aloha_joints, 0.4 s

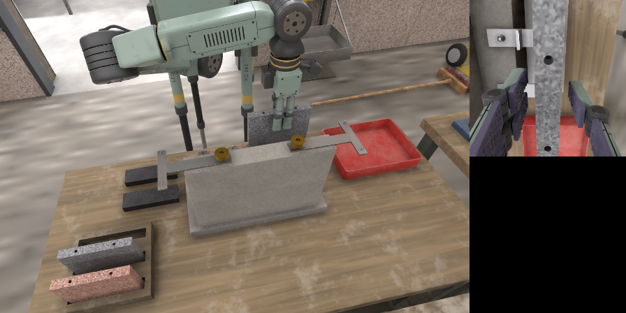R joints 26 115 -65 121 -56 97 -3, 481 241 238, 0 0 -100, -96 -27 0, 42. Torso joints 598. Base. Camera 1032 190 711, -66 -8 -75, -8 100 -4
[0.457, 2.007, -1.129, 2.107, -0.974, 1.690, -0.055, 0.35, 0.598, 0.000, 0.000, 0.000]

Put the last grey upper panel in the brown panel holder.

[0.460, 1.997, -1.134, 2.114, -0.977, 1.682, -0.056, 0.02, 0.598, 0.000, 0.000, 0.000]
